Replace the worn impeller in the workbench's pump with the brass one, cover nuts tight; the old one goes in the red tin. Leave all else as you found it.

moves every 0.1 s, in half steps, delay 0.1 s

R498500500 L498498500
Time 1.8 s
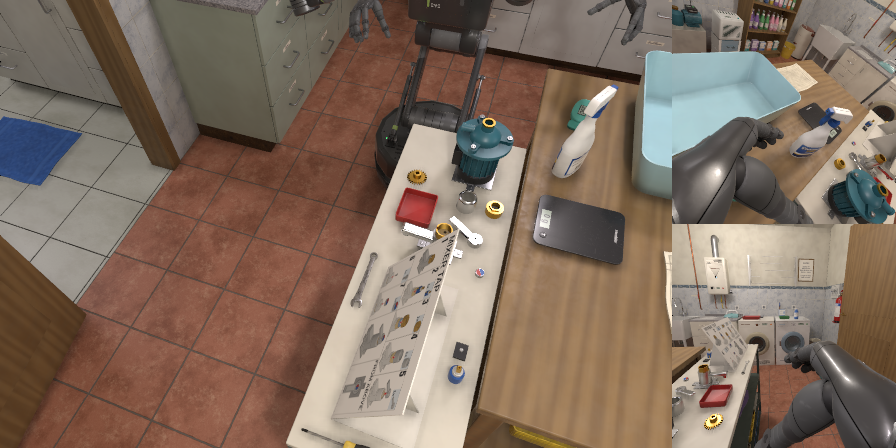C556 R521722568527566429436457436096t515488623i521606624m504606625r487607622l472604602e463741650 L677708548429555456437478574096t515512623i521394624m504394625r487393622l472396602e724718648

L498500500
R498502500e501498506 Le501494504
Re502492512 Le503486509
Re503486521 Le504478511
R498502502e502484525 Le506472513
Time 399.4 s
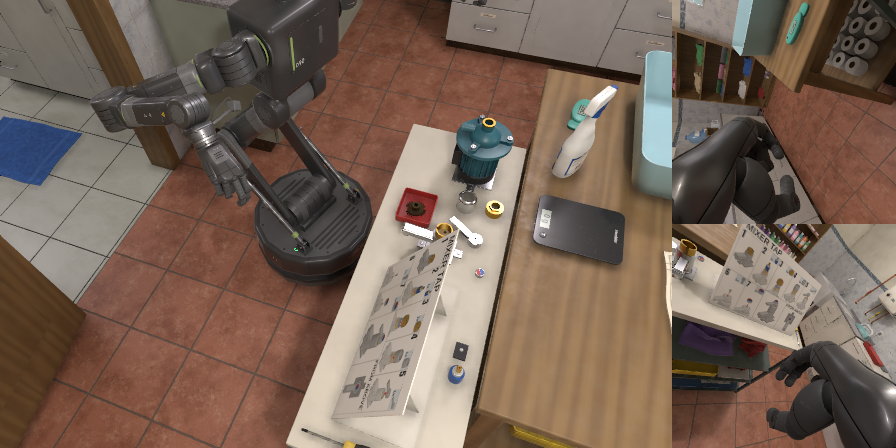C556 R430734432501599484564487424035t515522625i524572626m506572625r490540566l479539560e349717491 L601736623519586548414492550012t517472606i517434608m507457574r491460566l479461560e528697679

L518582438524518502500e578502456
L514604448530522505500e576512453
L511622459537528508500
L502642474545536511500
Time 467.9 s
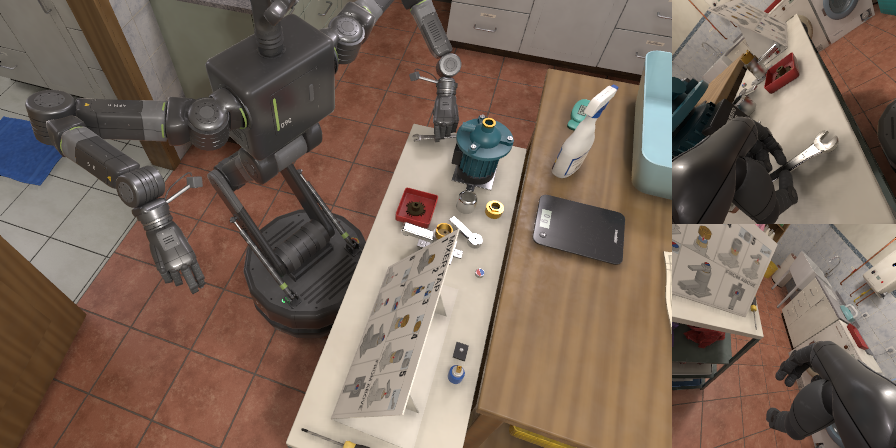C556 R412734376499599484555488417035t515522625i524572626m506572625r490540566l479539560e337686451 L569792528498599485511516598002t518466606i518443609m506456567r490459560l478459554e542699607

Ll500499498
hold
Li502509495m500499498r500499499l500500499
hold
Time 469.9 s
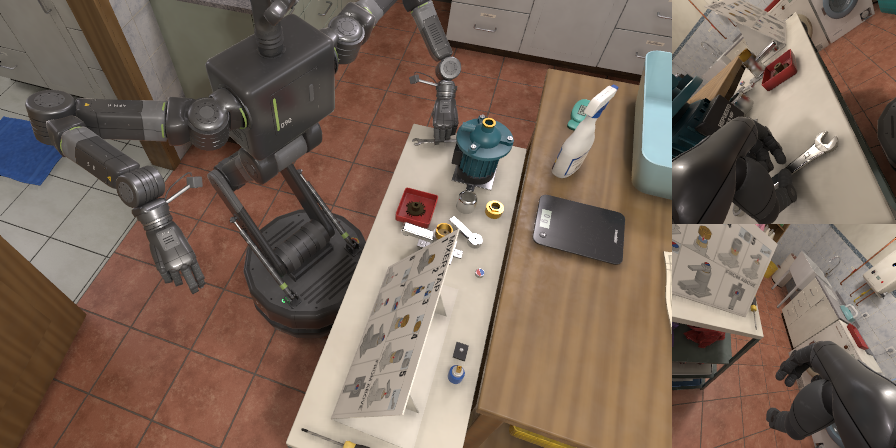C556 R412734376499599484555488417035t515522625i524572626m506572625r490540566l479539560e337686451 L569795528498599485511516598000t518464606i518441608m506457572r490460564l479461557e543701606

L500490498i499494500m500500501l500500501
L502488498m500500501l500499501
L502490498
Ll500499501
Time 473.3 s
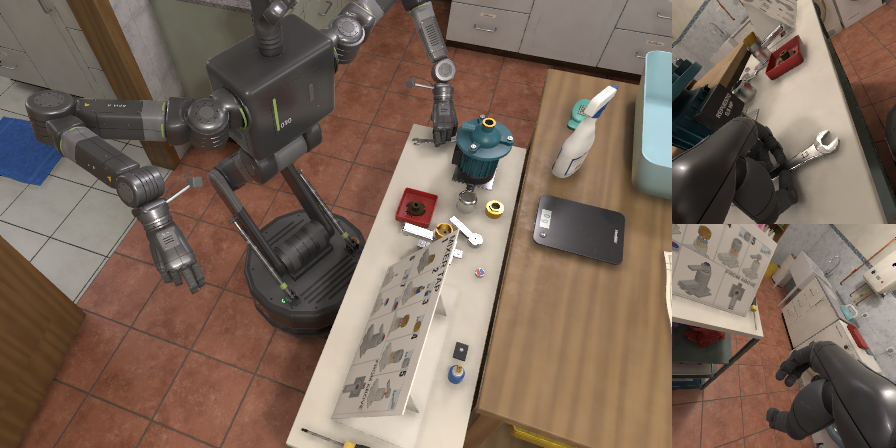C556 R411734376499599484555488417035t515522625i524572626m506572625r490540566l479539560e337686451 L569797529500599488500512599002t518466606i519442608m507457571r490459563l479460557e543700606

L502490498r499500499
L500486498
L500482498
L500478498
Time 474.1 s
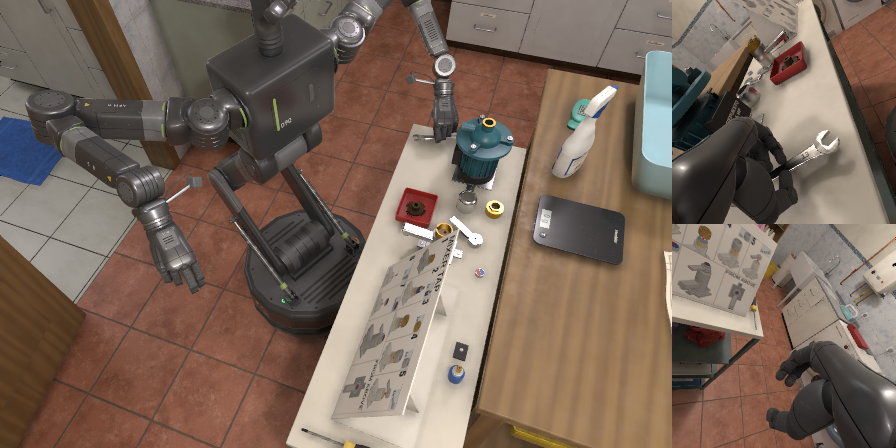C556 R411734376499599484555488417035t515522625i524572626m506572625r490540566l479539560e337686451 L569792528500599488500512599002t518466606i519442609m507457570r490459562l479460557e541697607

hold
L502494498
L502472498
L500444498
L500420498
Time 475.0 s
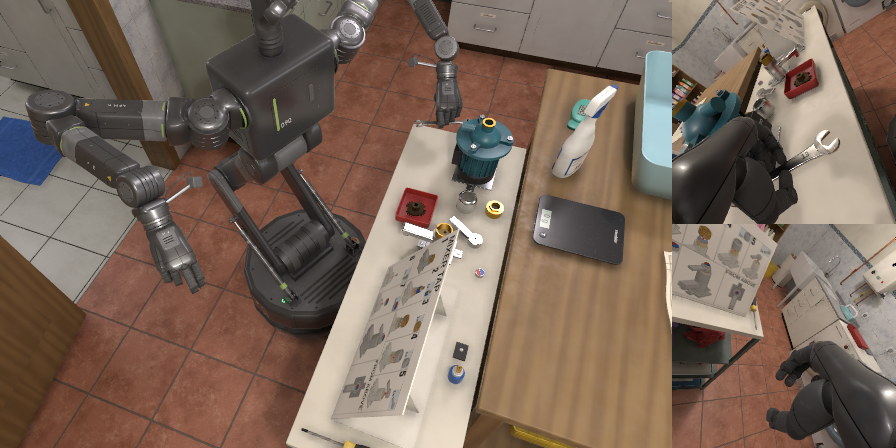C556 R411734376499599484555488417035t515522625i524572626m506572625r490540566l479539560e337686451 L569774529500599488500512599002t518466606i519442609m507457569r490459562l479460556e533689610

L506398499
L518396501
L532400505500498502500
L553406508500488502500
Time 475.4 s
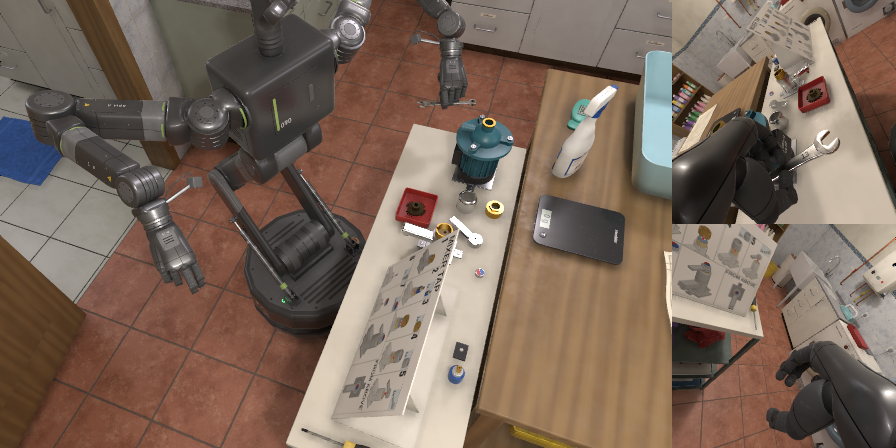C556 R411734376499599484555488417035t515522625i524572626m506572625r490540566l479539560e337686451 L570755529500599488500512599002t518466606i519442609m507457569r490459562l479460556e526683612

L569416513502474502500
L569438513504452503500e488456488
L559464511504434503500e475430482
L545486507504422503500
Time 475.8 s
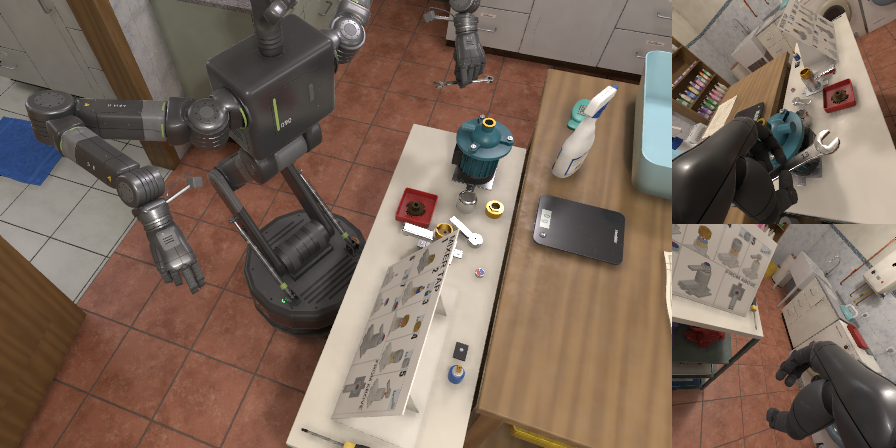C556 R412734376499599484555488417035t515522625i524572626m506572625r490540566l479539560e337686451 L581739531501599489484511598002t518466606i519442609m507457569r490459562l479460556e525680611

L538494506504418501500
L534498505504418501500
L534498505502422500500
L526500500500442498500
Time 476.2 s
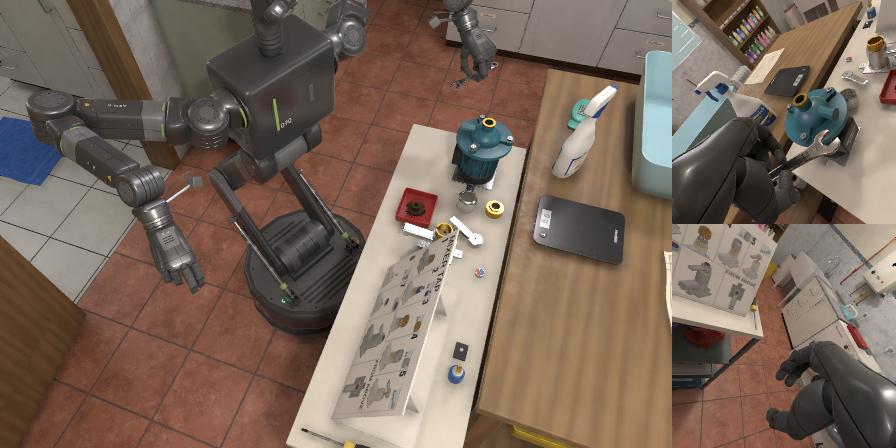C556 R411734376499599484555487417035t515522625i524572626m506572625r490540566l479539560e337686451 L589737534504600493438508578002t518466606i519442609m507457569r490459562l479460556e521659602

L516500499500464498500e503428417
L508500499500478500500e501466458
L508500503500482500500e499484478
L508500503500482500500e500490486
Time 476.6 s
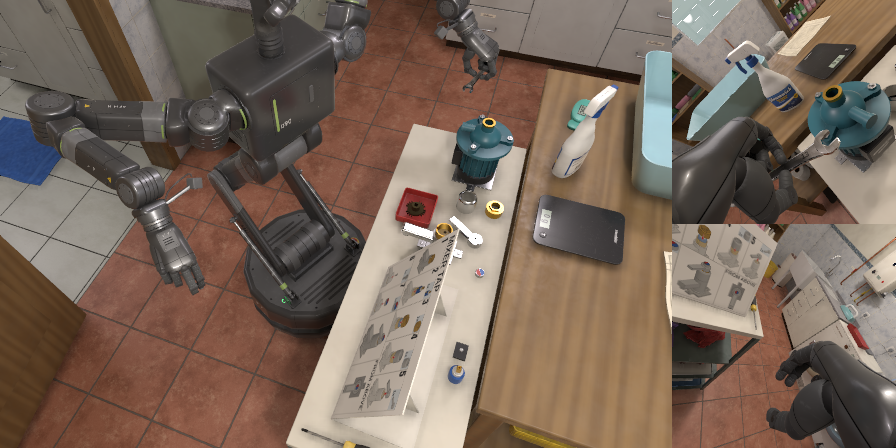C556 R412735376499599485555488417035t515522625i524572626m506572625r490540566l479539560e337686451 L593737534506600495418508557002t518466606i519442609m507457569r490459562l479460556e522642585

L508500499500482500500e501496492
L509498497500482500500e501504504
L510500500500480500500e502518525
L512502500500476500500e507540548
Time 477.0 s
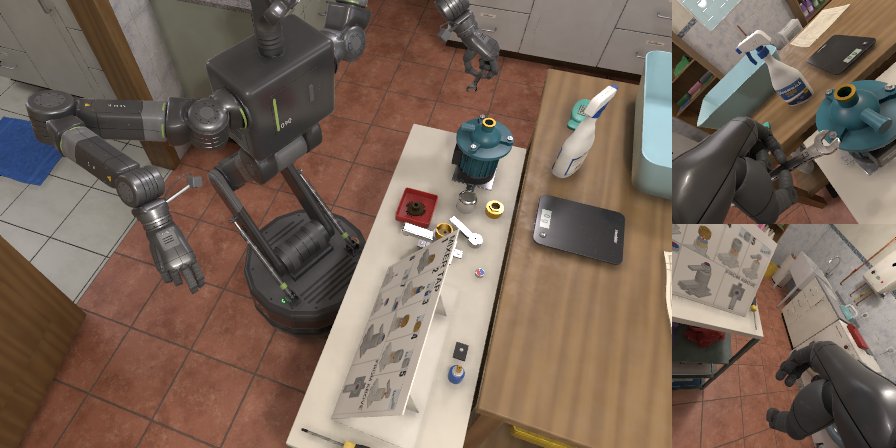C556 R411734376499599484555488417035t515522625i524572626m506572625r490540566l479539560e337686451 L594738535507600496412508547002t518466606i519442609m507457569r490459562l479460556e522641583

L518514503500462500500e525578575
L524530504498452498500e547594574
L522550501498460498500e556590553
L514562500500476498500e554570527
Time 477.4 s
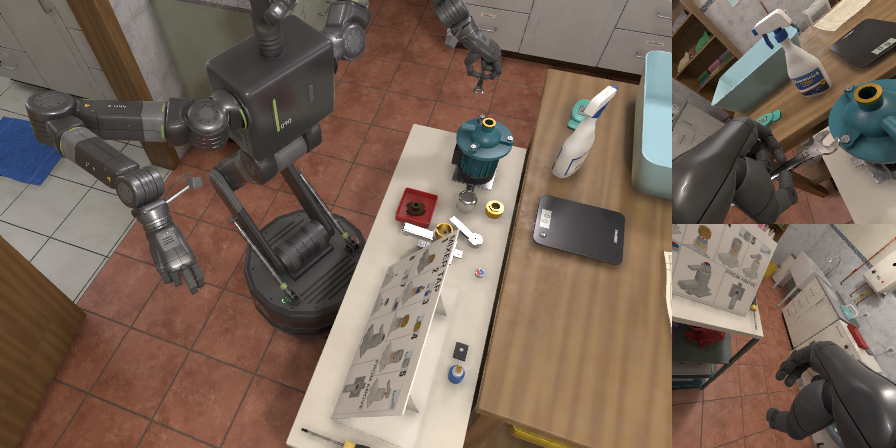C556 R411734376499599484555488417035t515522625i524572626m506572625r490540566l479539560e337686452 L597740535508600497404508527002t518466606i519442609m507457569r490459562l479460556e527653594

L504566499e542556515
L500554498e531540511
L498532498
Li501506497r500500499
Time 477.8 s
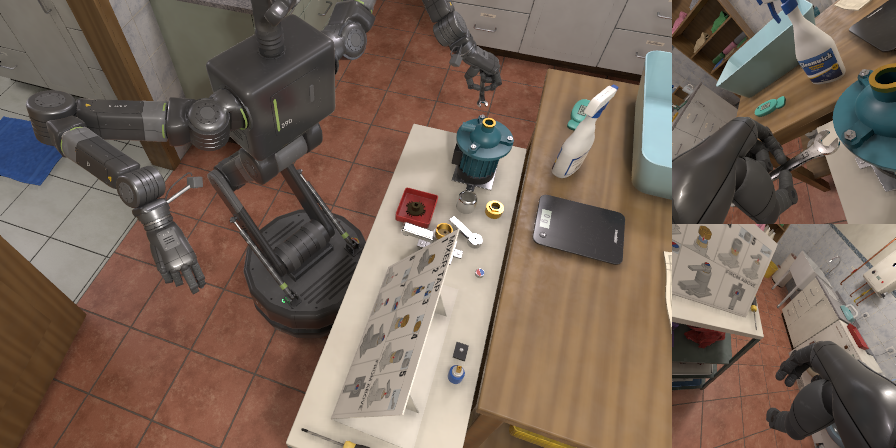C556 R412734376499599485555488417035t515522625i524572626m506572625r490540566l479539560e337686451 L598752536509600498402509516002t518466606i519442609m507457569r490459562l479460556e536665598

hold
hold
L503502496500502500500t500496498i501507496m500500498r500499499l500500499
L509510491500512502500t500495497r500499498
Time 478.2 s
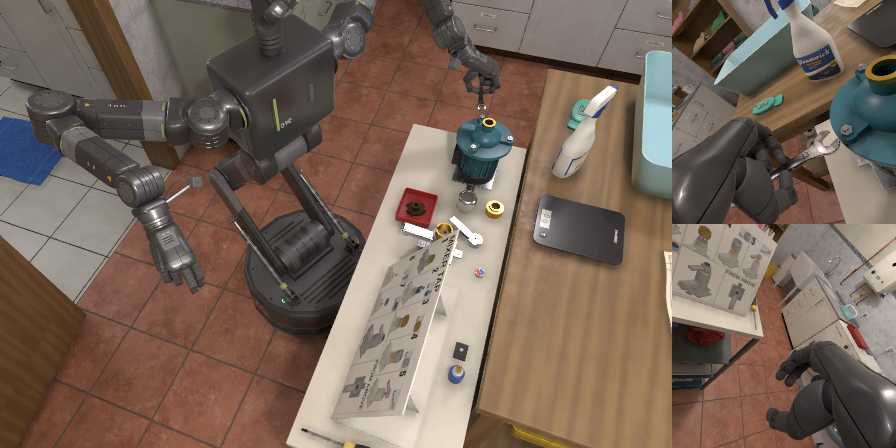C556 R411734376499599484555488417035t515522625i524572626m506572625r490540566l479539560e337686451 L598753535509600498402509517002t518466606i519443609m507457569r490459561l479460556e537666599

L517520484497520506500t500494497i501508495m500499498l500499498
L515524484m500499498r500499498
L508520489500508502500t500493496i502509494
L501512494
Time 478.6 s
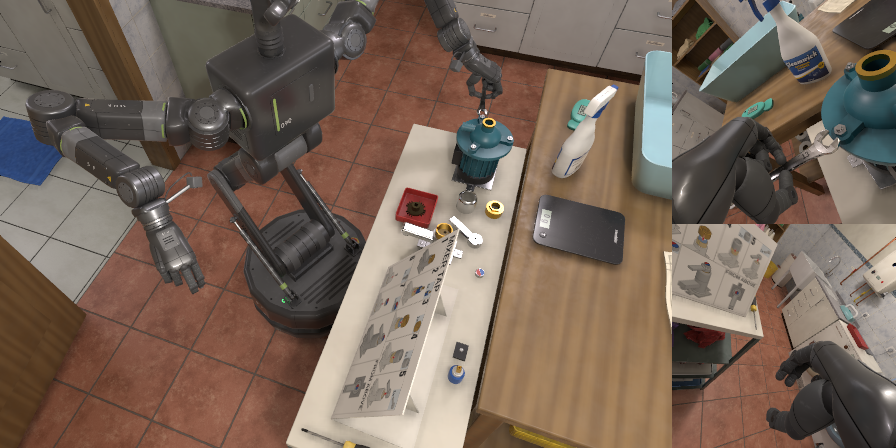C556 R412734376499599484555488417035t515522625i524572626m506572625r490540566l479539560e337686451 L600757533506600496404507525002t518466606i518443608m507456566r490458559l478459554e539667598

Lt500496498i501506497m500500499r500500499l501500499
Lt500498499i501505498m500500501r500501500l501500500
Lm500501502r500501502l501501501
hold
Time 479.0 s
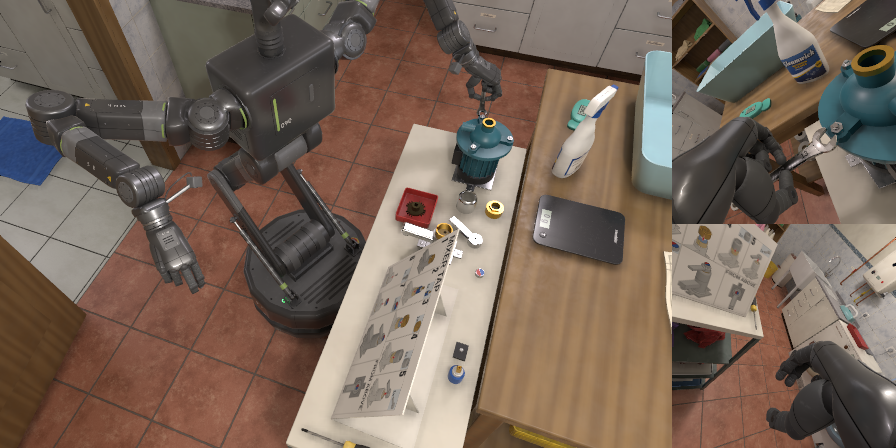C556 R411734376499599484555488417035t515522625i524572626m506572625r490540566l479539560e337686451 L600758533506600496404507526002t518466606i518443608m507456566r490458559l479459553e540669598

L500498498
L500494498m500500501r500500501l500500501
L500494498501502504500t499497498
L501494496502504511500
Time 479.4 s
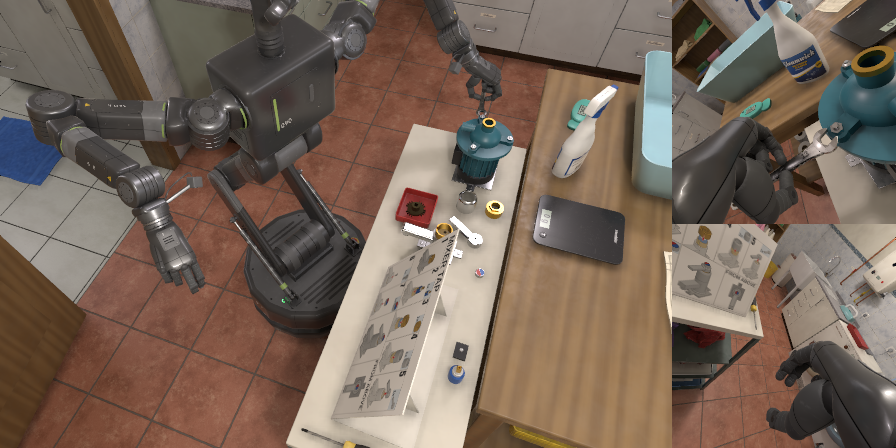C556 R412734376499599484555488417035t515522625i524572626m506572625r490540566l479539560e337686451 L600758533506600496404507526002t518467607i519443608m507456568r490459561l479460555e540669598

L501496496502506511500i501504497
L503498496
hold
Lt500496498
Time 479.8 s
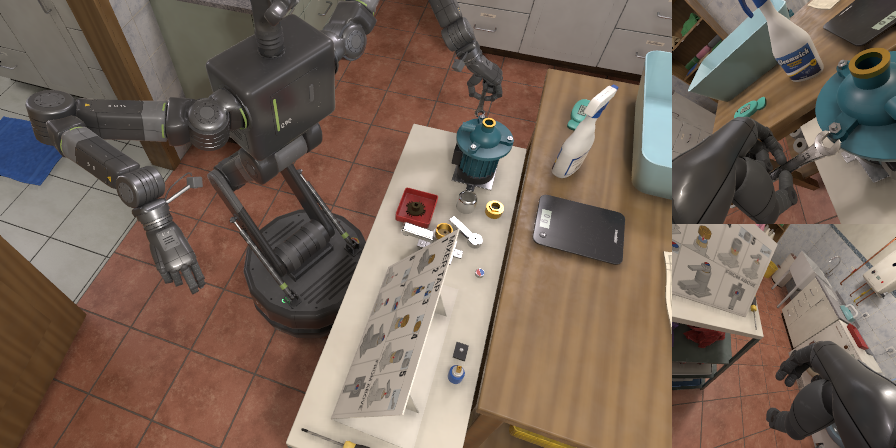C556 R412734376499599484555488417035t515522625i524572626m506572625r490540566l479539560e337686451 L600757533501600497404502529002t517466607i519443608m507456568r490459561l478460555e540665596

L500498498t500495497i500505498r500500499
Lm500500499l500500499
Lt501493496i501507498
Lt500492495i501507497m500499498r500499499
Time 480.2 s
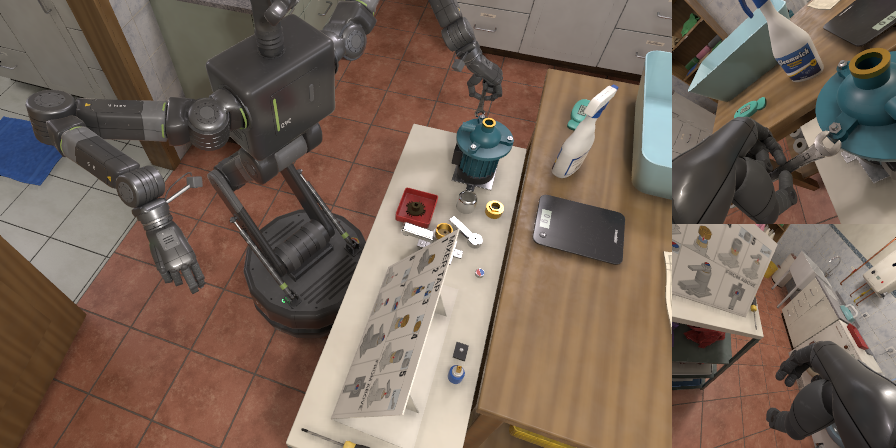C556 R412734376499599484555488417035t515522625i524572626m506572625r490540566l479539560e337686451 L600757533501600497404502529001t517466607i519444607m507456568r490459560l478460555e540665596

Lt501491495m500499498r500499498l501499499
L498496500i502508497m500499498r500499498l501499498
L491494503i501507497m500500497r500499497
L481492505502502500500i501506498l500499498
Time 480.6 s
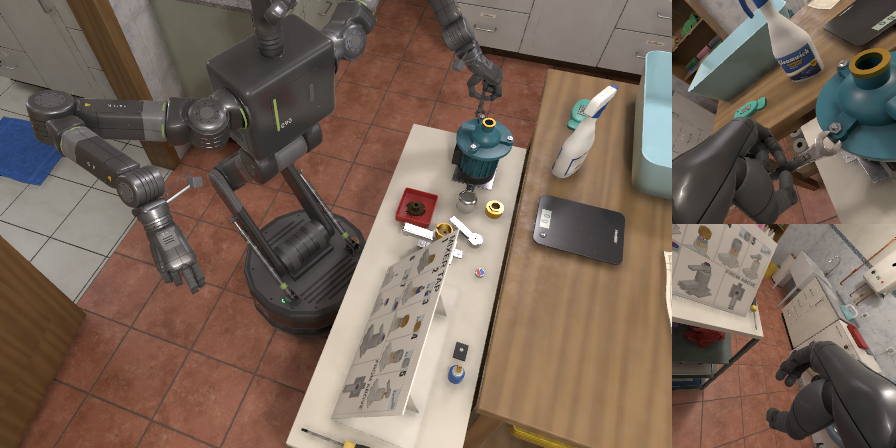C556 R412734376499599484555488417035t515522625i524572626m506572625r490540566l479539560e337686451 L600757533501600497404502529001t518467607i519445607m507455565r490458558l479459553e540665596

L471492505502506502500t500492495i500505498m500500498
L459494506500510502500
L449494504500512500500
L441496503500516500500
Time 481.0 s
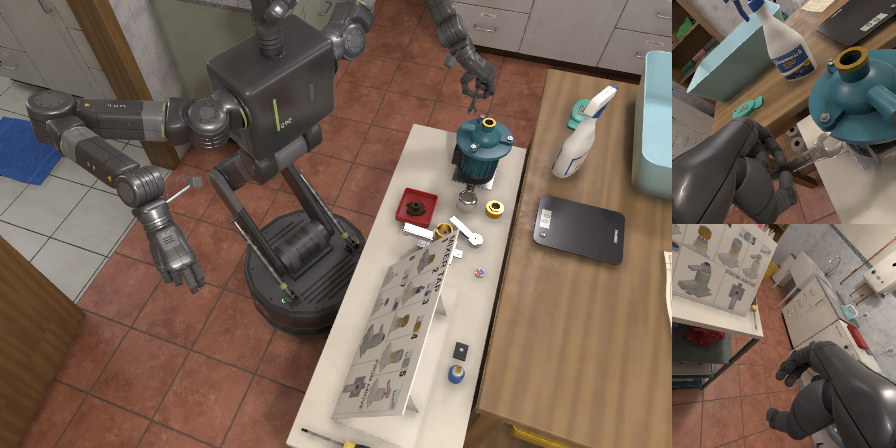C556 R412734376499599484555488417035t515522625i524572626m506572625r490540566l479539560e337686451 L593756534500600497406501533001t517467607i519445607m507455563r490457556l478458551e536662596

L439500502500522500500
L443506499502532500500i501504499
L450514496502544500500
L461520492502552500500
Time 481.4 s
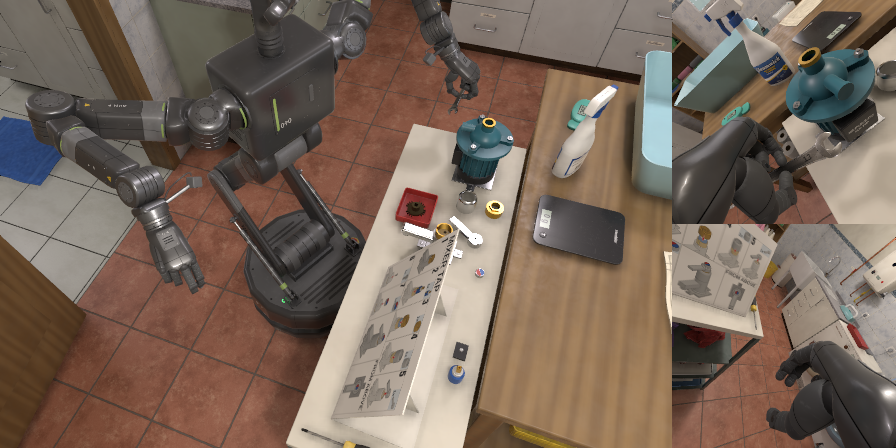C556 R411734376499599484555488417035t515522625i524572626m506572625r490540566l479539560e337686451 L582756535501600498412502548001t517467607i519445608m507455563r490457556l478458551e529659598

L471526491500556500500
L478528488500558500500
L482530489502558500500
L482528487502558500500
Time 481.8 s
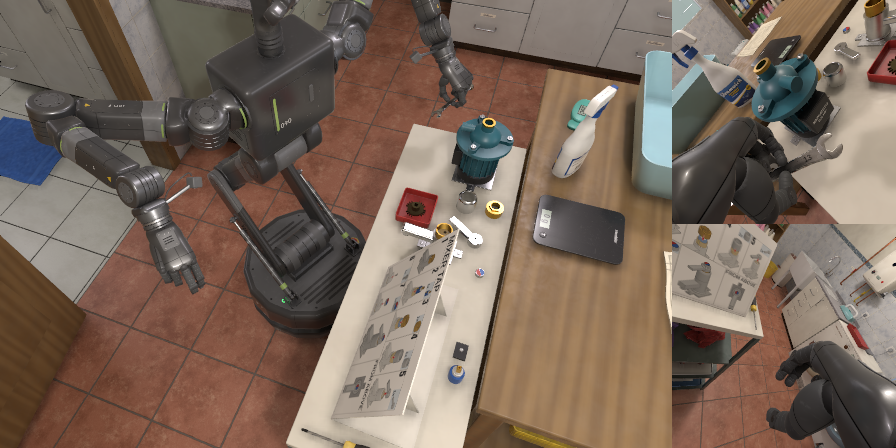C556 R411734376499599484555488417035t515522625i524572626m506572625r490540566l479539560e337686451 L576761533500600498435502576002t517467607i519445608m507455563r490457556l478458551e530656595

L482528487502558500500t501491494
L482530489500558500500
L482532489500556500500
L483540489502554500500
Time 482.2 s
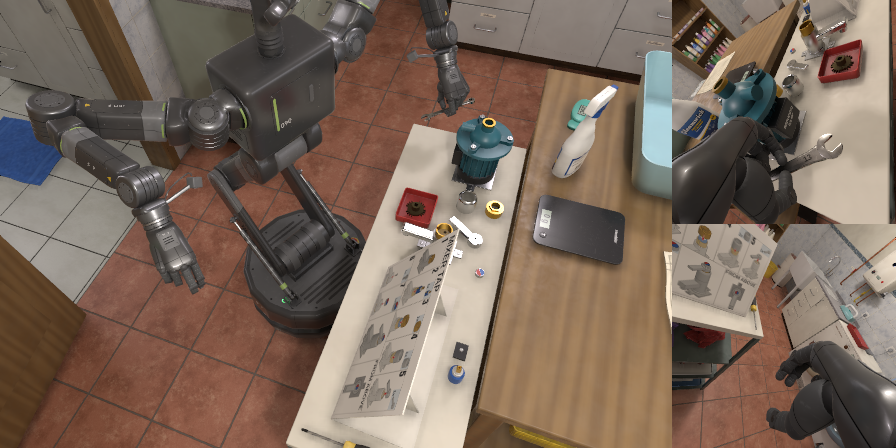C556 R411734376499599484555488417035t515522625i524572626m506572625r490540566l479539560e337686451 L573767531500600499468501595002t517466607i519444609m507455563r490457556l478458551e539654587

L483548489502548500500
L489558492504536501500
L493560495502522500500
L498562498504512501500
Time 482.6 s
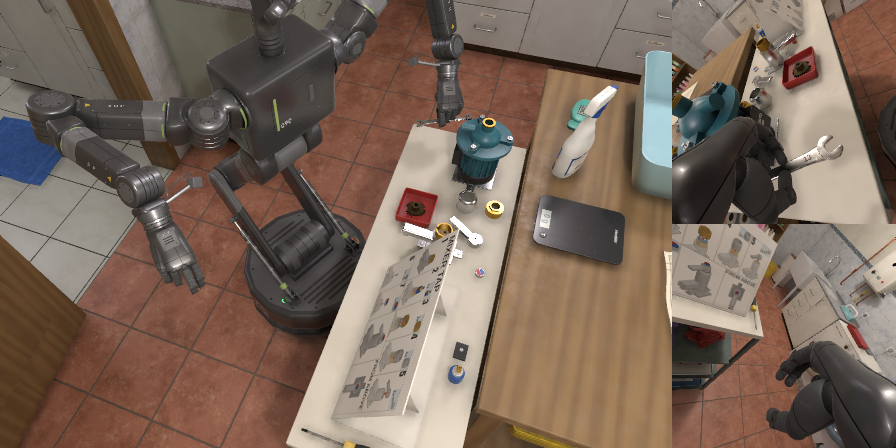C556 R412734376499599484555488417035t515522625i524572626m506572625r490540566l479539560e337686451 L570777529500600501496499600002t517466606i519443610m507455563r490457556l478458551e549660583

L500560498
L500556498
L500550498502500500500
L500536498t502493496i501507496
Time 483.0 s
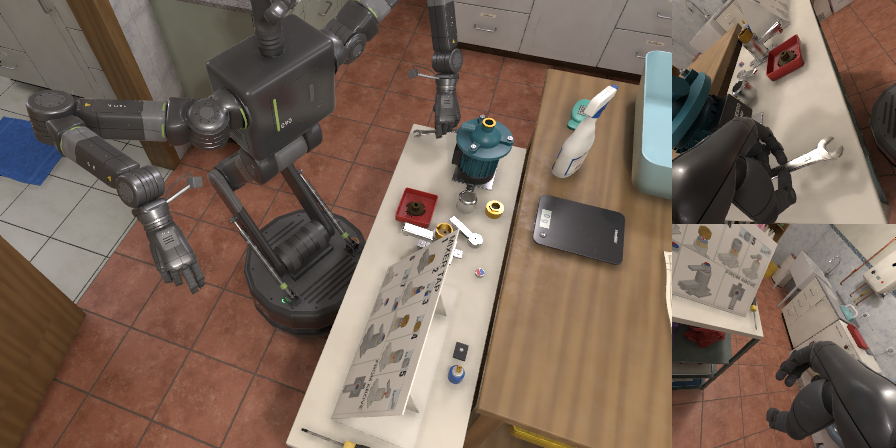C556 R412734376499599484555488417035t515522625i524572626m506572625r490540566l479539560e337686452 L569788529500600502500498600001t517465606i519443610m507455563r490457556l478458551e556670584

L500520498
hold
hold
hold
hold
